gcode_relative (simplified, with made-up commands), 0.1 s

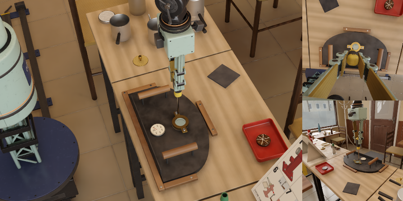R 617 -490 231, 0 0 -100, -6 -100 0, 31. Camera 283 -1513 1411, 15 63 -76, 95 -30 -6

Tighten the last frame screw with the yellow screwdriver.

G91 G1 X-0.2 Y3.9 Z0.1 A0.1 B0.0 C9.3 S20.3
